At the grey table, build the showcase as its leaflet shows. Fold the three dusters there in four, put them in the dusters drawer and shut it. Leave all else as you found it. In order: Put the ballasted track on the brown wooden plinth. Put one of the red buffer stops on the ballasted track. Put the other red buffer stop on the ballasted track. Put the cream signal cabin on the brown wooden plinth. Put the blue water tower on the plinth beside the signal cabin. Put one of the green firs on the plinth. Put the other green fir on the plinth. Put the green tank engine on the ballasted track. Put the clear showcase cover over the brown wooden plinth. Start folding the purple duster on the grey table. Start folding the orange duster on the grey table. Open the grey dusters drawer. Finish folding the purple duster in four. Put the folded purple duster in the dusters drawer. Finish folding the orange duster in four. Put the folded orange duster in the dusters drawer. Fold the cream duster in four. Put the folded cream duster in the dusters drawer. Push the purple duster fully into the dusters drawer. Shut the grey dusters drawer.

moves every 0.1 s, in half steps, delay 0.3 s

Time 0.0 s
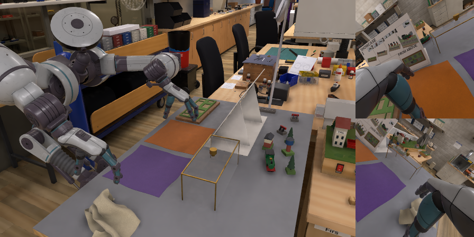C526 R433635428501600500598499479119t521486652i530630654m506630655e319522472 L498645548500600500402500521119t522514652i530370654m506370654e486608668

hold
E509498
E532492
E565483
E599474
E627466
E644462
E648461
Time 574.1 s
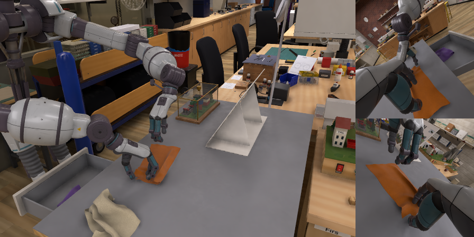C526 R461661459500600501599500513040t522529653i530588655m505590654e331571425 L478644504501600501535499594047t521476653i530408655m506409655e441574626

R505506496499518503500t500497500i500505500m500504501
R503506496501514502500
Ri500503500
Rt500499500m500501501
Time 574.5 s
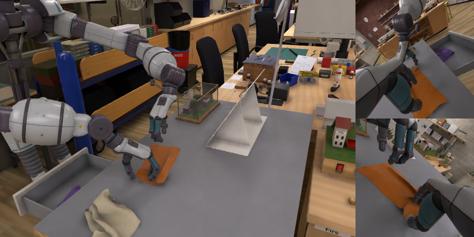C526 R462661458500600500600500499048t521525653i530592655m506595654e331572426 L478644504501600501535499594047t521476653i530408655m506409655e441574626

hold
Ri499501500m500500501
Rm500500501
Rm500499501
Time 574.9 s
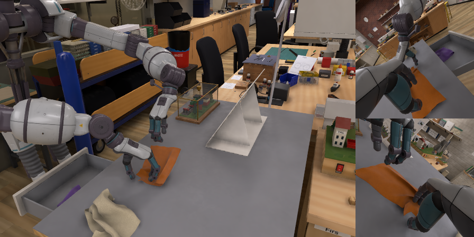C526 R462661458501600500600499498049t521524653i529594654m506594655e331573426 L478644504501600501535499594047t521476653i530408655m506409655e441574626

Ri500499500
hold
R499502498t500499500i501500500
R499496498 L501506497
R497486499499498503500m500499500 L500510496500498500500
R498476501499496503500 L500512496
R497472499500490500500i500499500m500499499 L500514496498496501500
R496478497500480500500 L500518496499496503500
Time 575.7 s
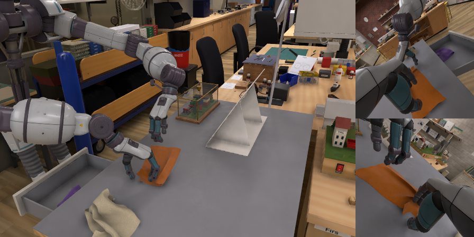C526 R462660458500600500600500498049t521523653i530593654m506594655e331572426 L478645503501600501534499594047t521476653i530408655m506409655e441575625

R493488495500472500500t500501500 L498522496501496502500
R495492494500470500500 L499518494500496500500
R493494495501470502500 L501518493500494500500
R492496497501470502500i500499500m500499500 L500520496
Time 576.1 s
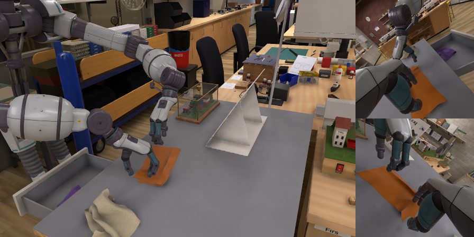C526 R461655458500600500600500508049t521523653i530593654m506593654e330569424 L478648502500600500532500595047t521476653i530408655m506409655e440577624

R492496497501468502500t500501500m499500500 L500520496500496500500
R494498496500468500500t500505500i500498500m500499500e503498501 L498520496500496500500
R494500496502470499500t500501500i500499500 L497520495500494500500
R494504496502470499500 L500520496498494501500
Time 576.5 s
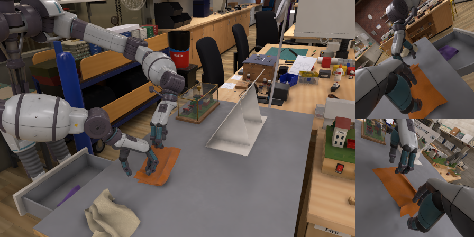C526 R460654457500600499596500529047t521524653i530592654m506592654e330567424 L478651501500600500529500596047t521476653i530408655m506409655e440578623

R492508497501470502500t500498500 L500520496498494501500
R492512497499468503500 L500520496500494500500
R496508495500470500500 L500518496
R494510496500472500500 L501518497499496498500
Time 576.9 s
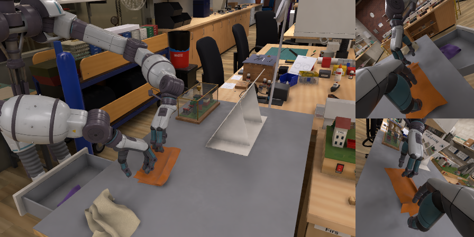C526 R458654456500600500587500550045t521526653i530591654m506592654e330569425 L478655500499600500525500597047t521476653i530408655m506409655e439581623

R495510498501476502500 L499518498500496500500e500500500
R497506499501480502500 L499512498500496500500e500498500
R499502498500488500500 L502504499
R497504499500494500500
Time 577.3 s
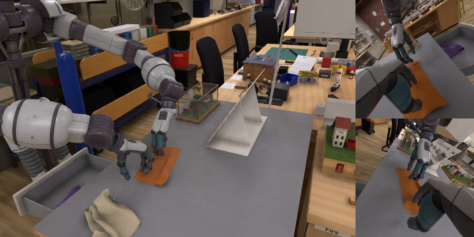C526 R457656455500600500575500567046t521525653i530591654m506592654e333573427 L478659499500600500522500598047t521476653i530408655m506409655e438582622

R498504501 L498504501
hold
hold
L500502500
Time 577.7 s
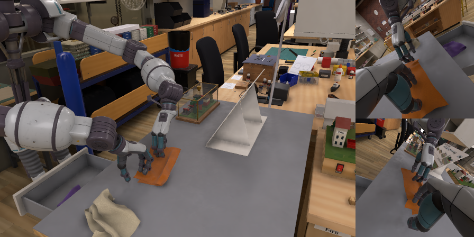C526 R457657455500600500569500572046t521525653i530591654m506592654e334574428 L478660499499600500521500598047t521476653i530408655m506409655e438582622

hold
R498502501 L498504501
hold
hold
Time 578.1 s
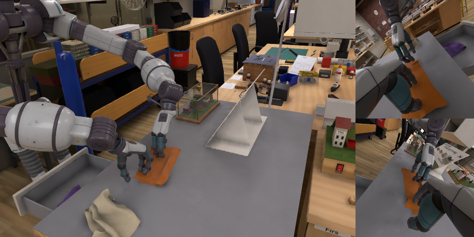C526 R457657455500600500569500572046t521525653i530591654m506592654e334573428 L478660499500600500521500598047t521476653i530408655m506409655e438582622

hold
R497502499496500497500 L500502500
R494504501494500496500
R489508501492500493500e481490487
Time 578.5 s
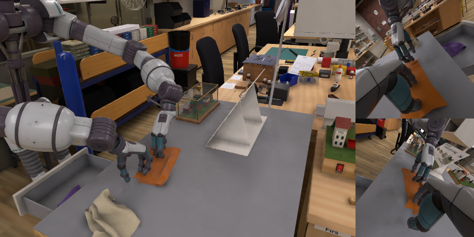C526 R457657455500600500569500572046t521525653i530591654m506592654e334573428 L477661499500600500521500598047t521476653i530408655m506409655e438582622

R487508500490500489500 L500500500500498500500
R484508499489500487500 L500502500
R486506502490500489500
R487506502491500491500 L500504500
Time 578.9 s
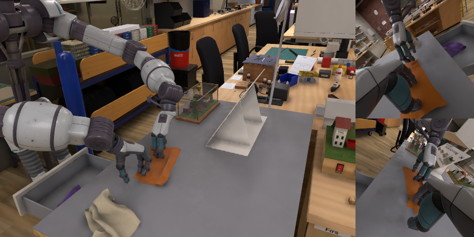C526 R455658455506600493569501572046t521525653i530591654m506592654e330572425 L478661499499600500520500598047t521476653i530408655m506409655e438582622

R492504502494500492500
hold
hold
R501500502
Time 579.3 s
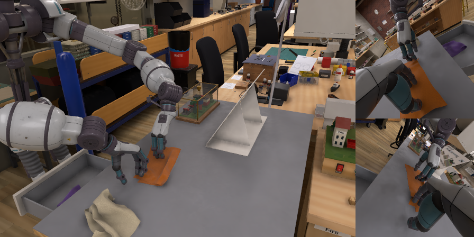C526 R453659455512598488569500572046t521525653i530591654m506592654e325571423 L477662499499600500520500598047t521476653i530408655m506409655e438583622

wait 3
L500498500
hold
L500498500
hold
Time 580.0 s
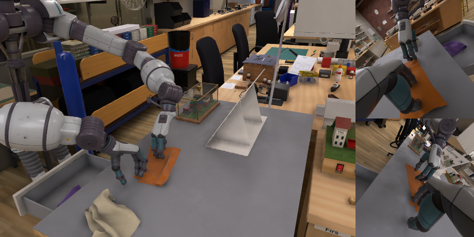C526 R453659455512598488569500572046t521525653i530591654m506592654e325572423 L477661499499600500520500598047t521476653i530408655m506409655e438582622

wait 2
R501506497 L500504500
R501508497 L500506500
R500508500 L500506500
R500504500 L500502500
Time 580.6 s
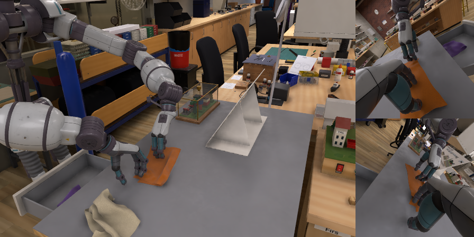C526 R453660455512598488569500572046t521525653i530591654m506592654e325572423 L478661499500600500520500598047t521476653i530408655m506409655e438582622

R502504499 L500504500
R502506499
hold
R499506498498500501500
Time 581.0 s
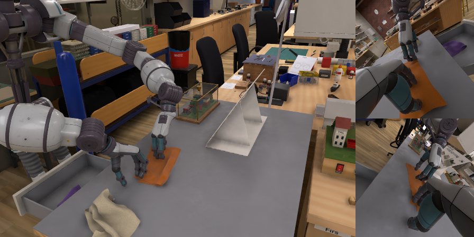C526 R453661455513598488569500572045t521525653i530590654m506592654e325572424 L477662499500600500520500598047t521476653i530408655m506409655e438583622

Ri500502501
hold
hold
R500506496 L502504499
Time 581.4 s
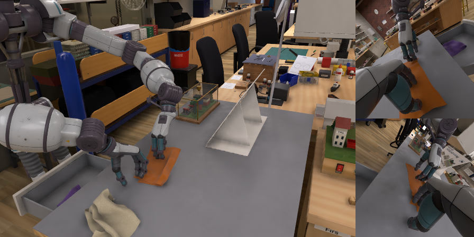C526 R453661455513598488569500572045t521525653i530590655m506592654e325573424 L477662499500600500520500598046t521476653i530408655m506409655e438583622

R502504495
R502504490i500502500 L502502499500500500500t501499500
R503504488
R503502483 Lm500499500
R505502482
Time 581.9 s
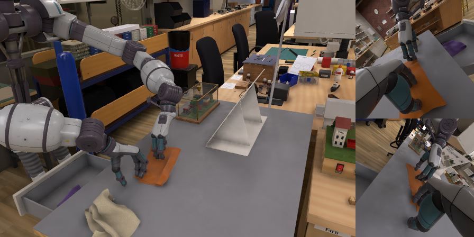C526 R453661455513598488569500572046t521525653i530591655m506592654e325573424 L477662499500600500520500598046t521475653i530408655m506409655e438583622

R505500482
R503500483i500499500
R503502483
R502502486i500499500
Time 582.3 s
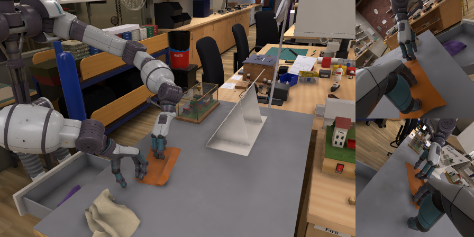C526 R454661451512598488569500572047t521525653i530593655m506592654e325573424 L478662499500600500520500598047t521475653i530408655m506408655e438583622

R501502488i500499500
R502504490
R503504492i500498500 L500504500
Lm500501500
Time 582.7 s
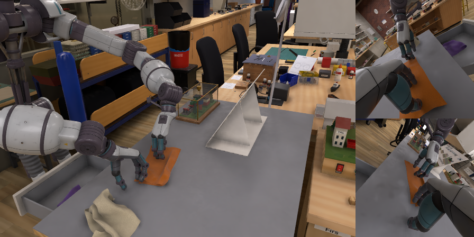C526 R454661449512598488569500572046t521525653i530592655m506592654e325573424 L478662499500600500520500598047t522475653i530408655m506408655e438583622

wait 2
R501494497 L499498498
R499482498 L499492498
R498466496 L500484500
R496456495i500501500 L502476499
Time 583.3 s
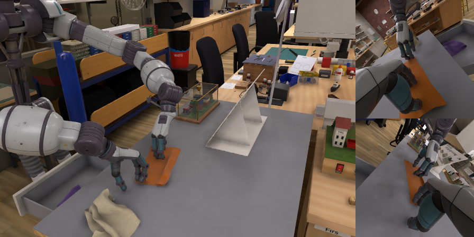C526 R454661448512598488569500572046t521525653i530591655m506592654e325573424 L478662499500600500520500598046t522475653i530408655m506409655e438583622

R487454491504500505500 L500478496t500501500
R477458484509500509500 L497482490m500499500
R474458477511502510500 L499488483
R472460474511502510500e485476487 L500490476
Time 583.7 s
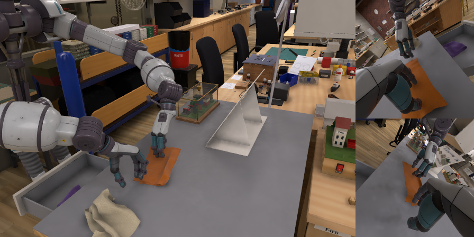C526 R453653447512598487569501572046t521525653i530591655m506592654e323570422 L478658499500600500520500598046t522475653i530408655m506409654e439581622

R472460474510502511500 L498494472
R469460473510502511500 L500494471499498498500
R466464476509502509500 L498496472
R466468474505502506500 L500496471
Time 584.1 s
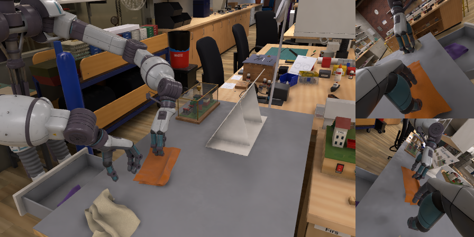C526 R448645443506600495570500572046t521525653i530591655m506592654e319565419 L477656495500600500520500598047t521476653i530408655m506408655e439580619

R460472472 L499498470
R458476471502502504500t500501500i500499500m500499500 L497502470
R457478470 L498506472
R458476473501502502500 L499508474
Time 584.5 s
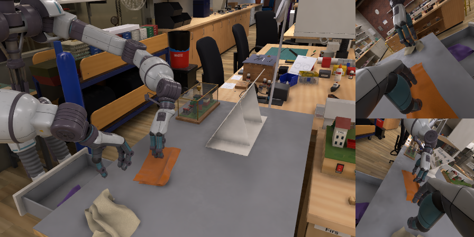C526 R441637438501600499571500571046t521525653i530591655m506592654e313562416 L477655489500600500519500598047t521476653i530408655m506408655e438580613

R461476474500502500500e458480487 L501514479500498500500e497498475
R464480475500502500500e461480488 L500518482
R471484481 L500514487
R478488486500502500500 L500514491
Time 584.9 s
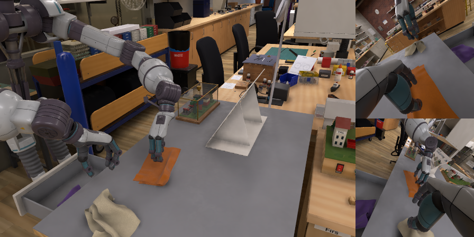C526 R431631431500600499572501569044t521526653i530590655m506591654e305559414 L477657483500600500519500598047t521476653i530408655m506408655e437580607

R489492492
hold
hold
R501500502
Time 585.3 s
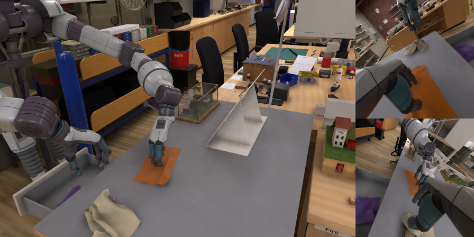C526 R426629428500600499573500569044t521526653i530590655m506591654e299556412 L477659481500600500518500598047t521476653i530408655m506408655e437581605

hold
hold
L498504501
R500502500 L498506501
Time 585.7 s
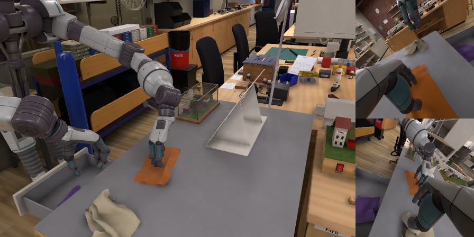C526 R426629428500600499573500569044t521526653i530590655m506591654e299556412 L477659481500600500518500598047t521476653i530408655m506408655e437581605

L498508501
L500506500500498500500
L498506501
L498506501
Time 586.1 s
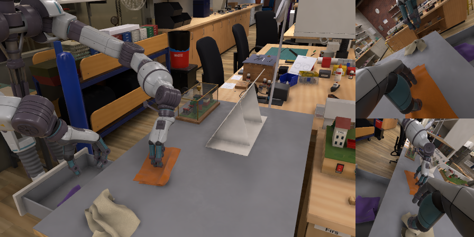C526 R426629428500600499573501569044t521526653i530590655m506591654e299557412 L477660481500600500518500598047t521476653i530408655m506408655e437582605

hold
hold
hold
hold
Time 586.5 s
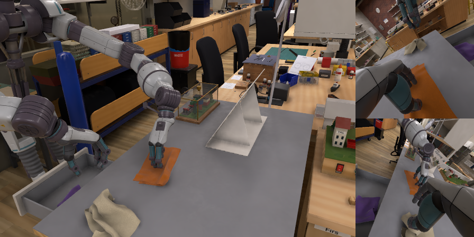C526 R426629428500600499573500569044t521526653i530590655m506591654e299557412 L477661482500600500517500598047t521476653i530408655m506408655e437582605

L500506500
L500514500
L500516500
L500514500
L500514500
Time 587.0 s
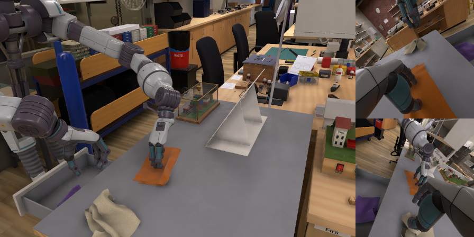C526 R426629428500600499573500569044t521526653i530590655m506591654e299557412 L477661481500600500517500598047t521476653i530408655m506408655e436583605

L500512500i500499500
hold
L501510502
Lt500499500m500498501
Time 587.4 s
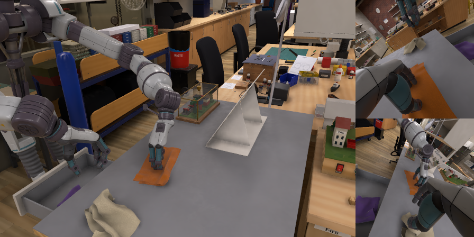C526 R426629429500600499573501569044t521526653i530590655m506591654e300557412 L477662481500600500517500598047t521477653i530409654m506409654e436583604

hold
Li500498500
hold
Li500498501m500498501
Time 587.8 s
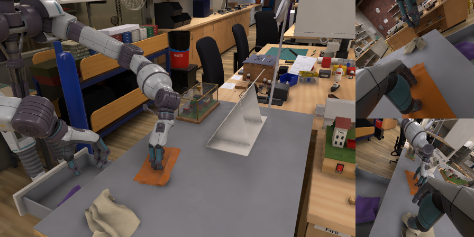C526 R426629428500600499573501569044t521526653i530590655m506591654e300557412 L477662481500600500517500598047t521476653i530409654m506409654e436583604

hold
Lt500498500i500500501m500500501
Lt500495500i500504500m500504500
L500508500i500506500m500505500
Lt500495500i500507500m500505500
L501510502t500495500i500507500m500505500
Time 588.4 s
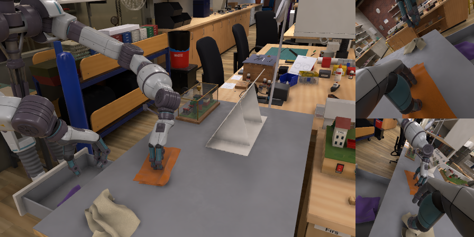C526 R426629429500600499573501569044t521526653i530590655m506591654e299557412 L477662481500600499517501598046t521475653i530409655m506409655e436583604

Li500507499m500505500
Lt500496500i500508499m500505500
Lt500495500i500507500m500505500
Lm500505500
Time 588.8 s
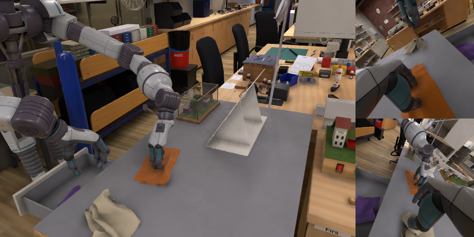C526 R426629428500600499573500569044t521526653i530590655m506591654e299557412 L477662481500600499517501598034t521471653i530416655m506416654e436583604

Lt500495500i500505500m500505500
L501510502t500495500i500507500m500505500
Lt500494500i500507500m500505500
Lt500494500i500507500m500505500
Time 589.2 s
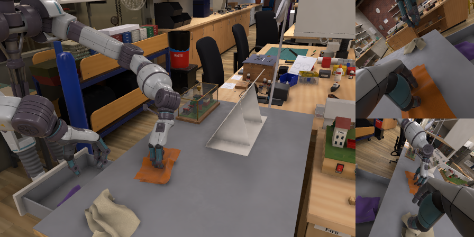C526 R426629428500600499573500569044t521526653i530590655m506591654e299557412 L477662481500600499517501598023t521467654i530423655m506422654e436583604

Lt500494500i500508499m500505500
Lt500494500i500508499m500505500
Lt500494500i500508499m500505500
Lt500493499i500507499m500506500
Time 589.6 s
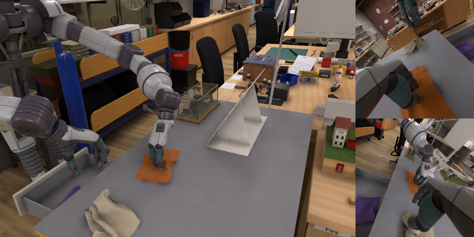C526 R426629428500600499573500569044t521526653i530590655m506591654e299557412 L477662481500600499517501598011t521461654i530431655m506428655e436583604

Lt500497499i500503499m500506500
Lm500506499
Lt500493498i500504499m500502499
Lt501484496i500510497m500503498
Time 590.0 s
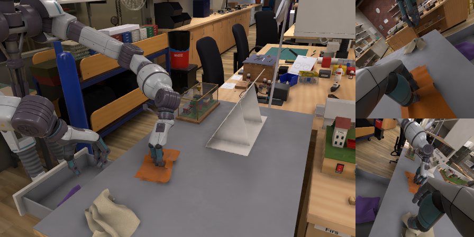C526 R426629428500600499573500569044t521526653i530590655m506591654e299557412 L477662481500600500517500598004t521459654i530436655m506433655e436583604

Lt502477493i499514495m501505497
Lt502475492i499515494m501507497
hold
Lm500506497
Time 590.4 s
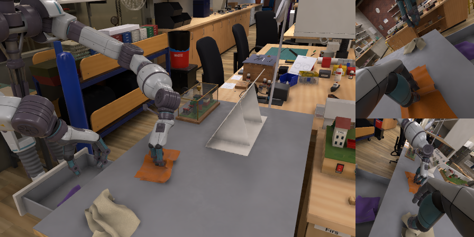C526 R426628429500600499573500569044t521526653i530590655m506591654e300557412 L477662481500600500517500598001t521457654i530437655m506435654e436583604

Lt502475492
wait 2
R502504499501500502500 L500502500i498516493m501507497
L498500501
L500494500
L500484500
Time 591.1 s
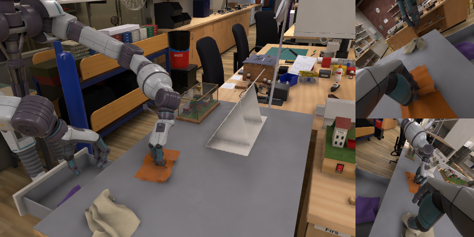C526 R426629428499600500573501569044t521526653i530590655m506591654e300557412 L476662481500600500517500598000t521456654i528437655m506436654e436583604

L500474500
L498468501
L498466501
L500468500
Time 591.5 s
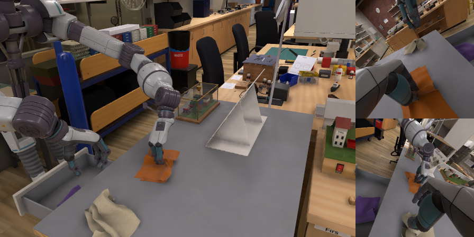C526 R426629428499600500573501569044t521526653i530590655m506591654e300557412 L477659481500600500517500598000t520456654i527436655m506436654e437582605

L500480500501500502500
L501492502
hold
hold
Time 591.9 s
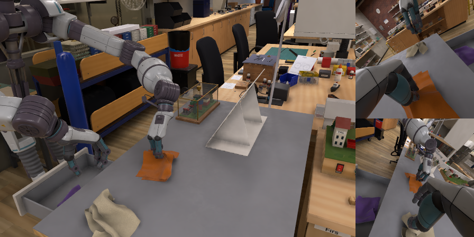C526 R426629428499600500573501569044t521526653i530590655m506591654e300557412 L476652481500600500517500598000t520456654i527436655m506436654e438579607

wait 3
L500500500
hold
L502500499
hold
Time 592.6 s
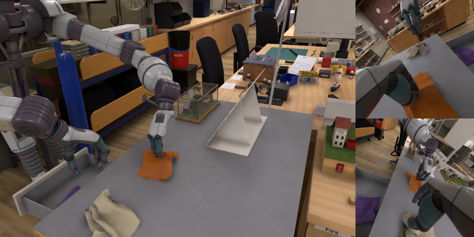C526 R426629428499600500573501569044t521526653i530590655m506591654e300557412 L476652482500600500517500598000t520456654i527436655m506436654e438579607

hold
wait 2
L498490501
L498478501
L500462500e510476506
